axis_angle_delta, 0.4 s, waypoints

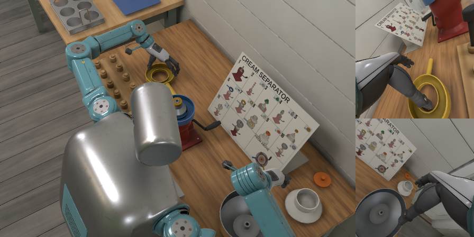R 421 -240 263, 0 0 -100, 100 0 0, 96, tips 15 -12 123, 21 106 124, 4 106 125. L 483 514 72, 5 -7 -100, -63 77 -9, 96, tips 15 16 121, 22 -109 122, 4 -111 123. Base. Camera -69 -581 1333, 30 53 -80, 86 -51 -1

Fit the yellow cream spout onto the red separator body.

right position: 0.0 0.0 0.0; thumb: 0.0 0.0 0.0; index: 0.0 0.0 0.0
left position: 0.8 2.1 -1.8; rotation: 0.08 -0.09 0.99 5.0; thumb: 0.0 0.0 0.0; index: 0.0 0.0 0.0; middle: 0.0 0.0 0.0
